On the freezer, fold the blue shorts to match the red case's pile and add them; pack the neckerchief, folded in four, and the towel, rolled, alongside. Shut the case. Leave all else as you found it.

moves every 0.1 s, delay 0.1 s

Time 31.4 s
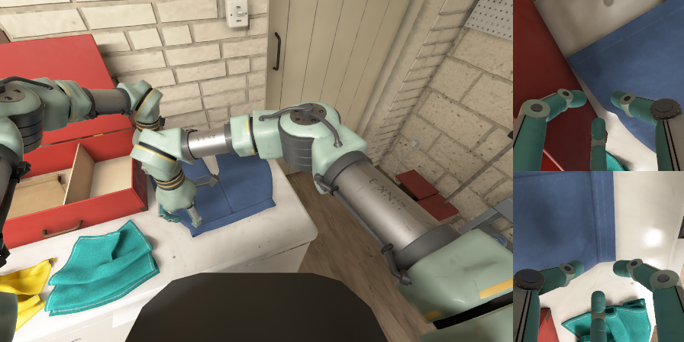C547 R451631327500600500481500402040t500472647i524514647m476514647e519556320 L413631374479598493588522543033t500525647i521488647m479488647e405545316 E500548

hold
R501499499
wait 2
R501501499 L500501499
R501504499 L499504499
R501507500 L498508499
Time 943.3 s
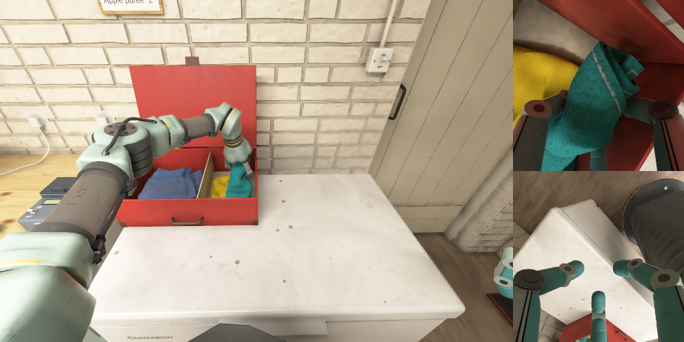C535 R579565278500599515405504469040t500472647i524514646m476514647e632515224 L486617414516595529545467583028t500523647i519489646m481489646e434553341 E520536

L499510503499500499500
L499509502
L499508502
L499506501499500500500
L499504501
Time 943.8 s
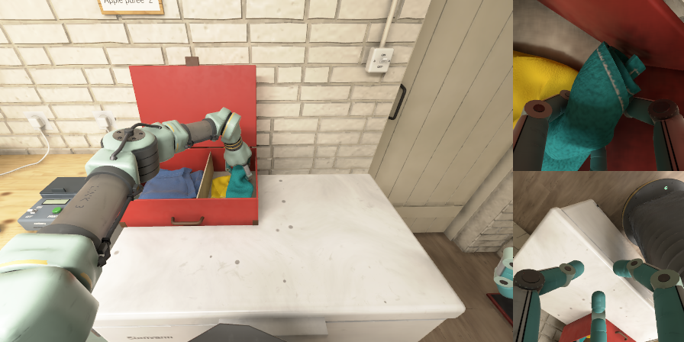C535 R579565278500599515405504469040t500472647i524514646m476514647e632515224 L485621416517595527545468583028t500523647i519489646m481489646e436556341 E520536

L500502500
hold
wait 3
L499498498
L499497498t500501500i501500500m499499500
Lt500506500i506497500m494496500
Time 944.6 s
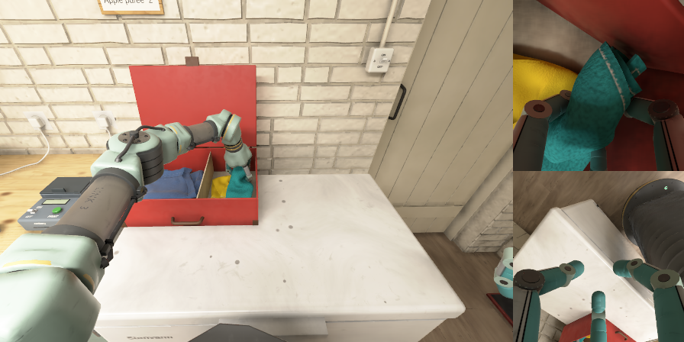C535 R579565278500599515405504469040t500472647i524514646m476514647e632515224 L486623416517595526545469584028t500523647i519489646m481489646e438557341 E520536

L499496499t500504500i504497500m496497500
Lt500509500i509494500m491495500
L499496499t500503500i504498500m496498500
Lt500508500i508496500m492496500
L499497498t500503500i504498500m496498500
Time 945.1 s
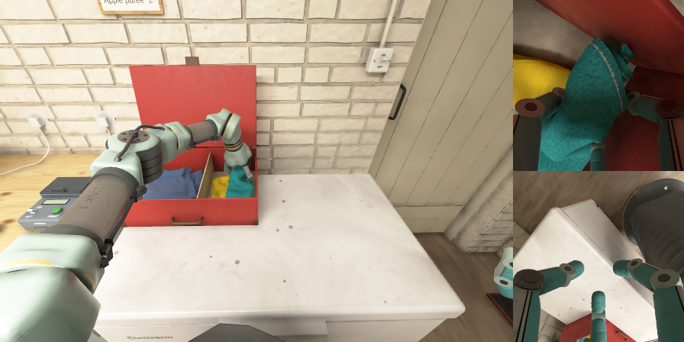C535 R579565278500599515405504469040t500472647i524514646m476514647e632515224 L485622416517595526545469584045t500531647i526484646m474485646e438556341 E520536

L498497498t500507500i506496500m493496500
L498497498t500503500i503498500m497498500
L498497498t500506500i505497500m495497500
L499497498
L499497498t500506500i505497500m495497500
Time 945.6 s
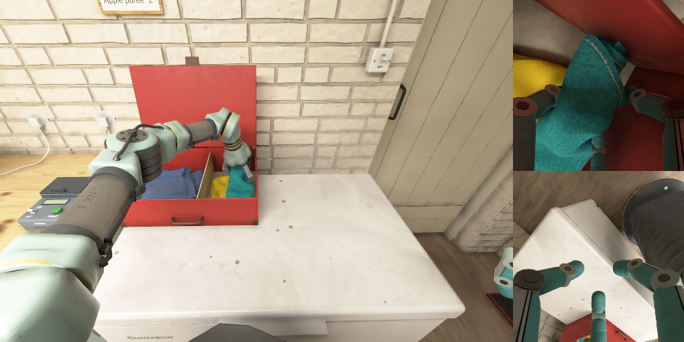C535 R579565278500599515405504469040t500472647i524514646m476514647e632515224 L485622416517595526545469584060t500538647i533481646m467481646e437556341 E520536

L499497499t500503500
L499497499t500505500i505497500m495497500
L499496499
Lt500506500i505497500m495497500
L499497498t500504500i503498500
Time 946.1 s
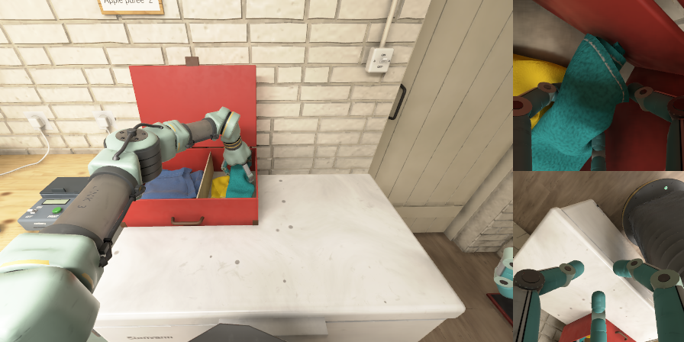C535 R579565278500599515405504469040t500472647i524514646m476514647e632515224 L485621416517595526545469584074t500545647i539477646m461478646e437556341 E520536

L499497498t500505500i504498500m496497500
Lt500503500
L499497498
hold
hold
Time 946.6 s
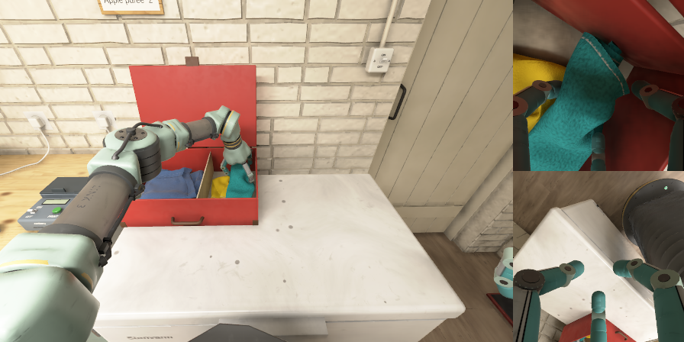C535 R579565278500599515405504469040t500472647i524514646m476514647e632515224 L485620416517595526545469584085t500551647i543475646m457475646e437555341 E520536

hold
L497497499t500502500i502499500m498499500
L495495499t500503500i503498500m497499500
L492491499
L490488499m498499500
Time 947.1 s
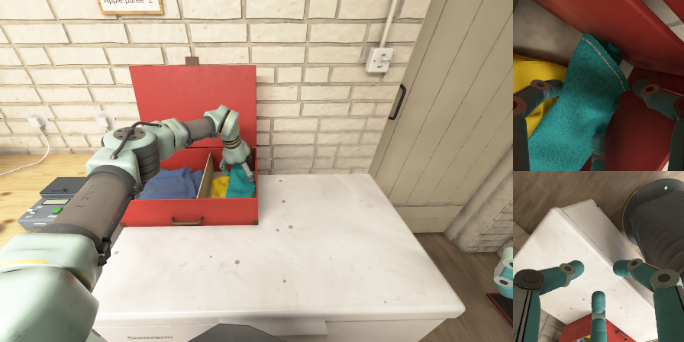C535 R579565278500599515405504469040t500472647i524514646m476514647e632515224 L484620416517595526545469584089t500553647i545474646m455474646e436555341 E520536

L490484498
L490482497
L492481496
L493481496500500501500t500499500i499501500m501501500
L494481495501500501500t500495500i494504500m506503500
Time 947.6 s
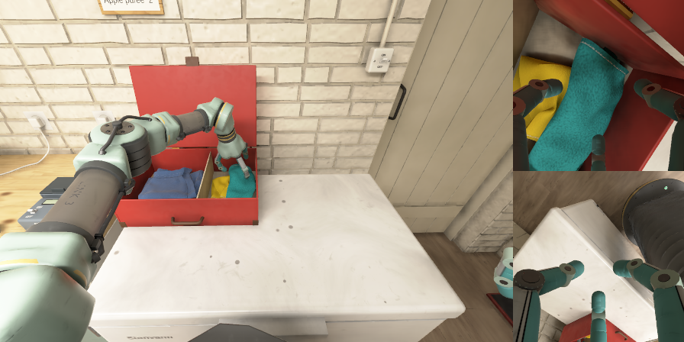C535 R579565278500599515405504469040t500472647i524514646m476514647e632515224 L480614416517595526545469584091t500554647i546473646m453473646e433552341 E520536

L496481494501500502500t500497500i497502500m503501500
L496481492501500502500t500496500i495503500m505503500
L497480491501500502500t500499500i499500500m501501500
L496480490501499502500t500497500i495503500m505503500
L497480489502499502500t500500499i499500500m501500500
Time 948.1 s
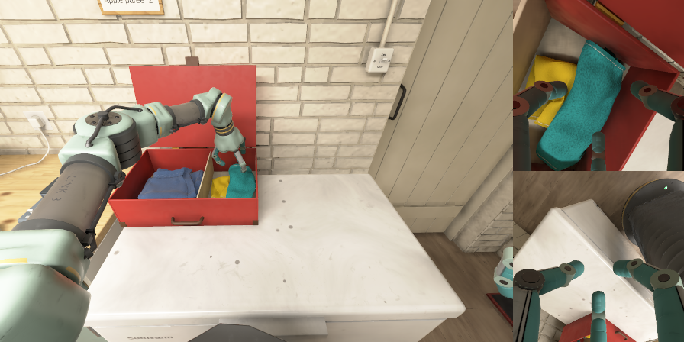C535 R579565278500599515405504469040t500472647i524514646m476514647e632515224 L479606414514595528546469583081t500549647i542476646m458476646e429547340 E520536

L498481489502500502500t500496500i495503500m505503500
L498481489502500502500t500497500i499500500m501500500
L498482489501500502500t500496500i495503500m505503500
L499481489501499502500t500497500i499500500m501501500
L499482489502499502500t500497500i496503500m504503500
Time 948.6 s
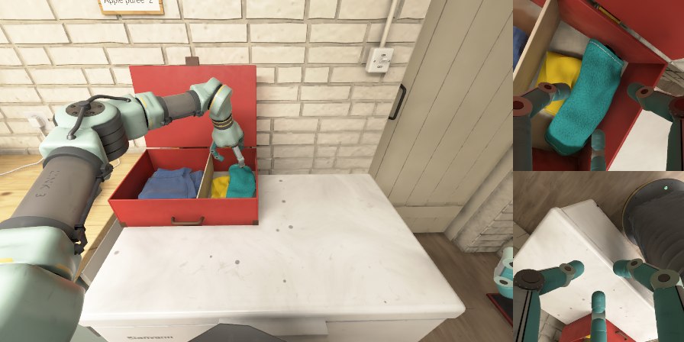C535 R579565278500599515405504469040t500472647i524514646m476514647e632515224 L478599410511595530546468583072t500545646i537478646m463478646e425541338 E520536

L499481489502499502500t500497500i499501500m501501500
L499482489502500502500t500497499i495503499m505503499
L499482489502500502500t500497500i499501500m501501500
L499483489502500502500t500497500i496502500m504502500
L500484489502500502500i500500501m500500501
